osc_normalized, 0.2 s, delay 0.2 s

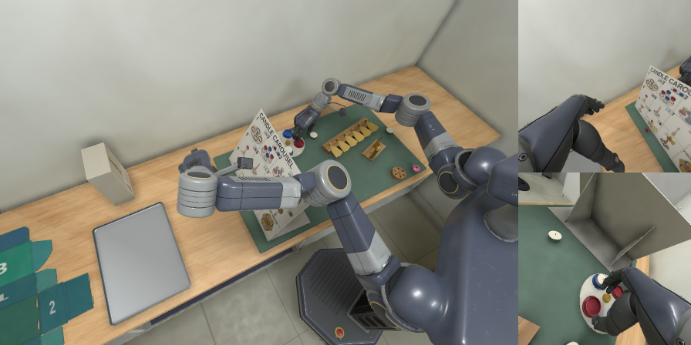R 617 -224 86, 0 0 -100, 19 98 0, 48, tips 15 15 124, 24 79 125, 6 79 125, -10 40 62, -21 39 58. L 601 290 388, 2 -23 -97, -93 35 -10, 96, tips 15 12 123, 21 -106 124, 4 -106 125, -13 -107 122, -28 -104 102. Base. Camera 297 474 981, 32 -40 -86, -74 -67 4

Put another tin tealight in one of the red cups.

[-0.029, -0.163, -0.040, -0.005, 0.002, -0.031, -0.02, 0.000, 0.000, 0.000, 0.000, 0.000, 0.000, 0.000, 0.000, 0.000, 0.000, 0.000, 0.008, -0.002, -0.001, 0.007, 0.000, -0.002, 0.000, 0.000, 0.000, 0.000, -1.00, 0.000, 0.000, 0.000, 0.000, 0.000, 0.000, 0.000, 0.000, 0.000, 0.000, 0.000, 0.000, 0.000, 0.000, 0.000, 0.000, 0.000, 0.000]
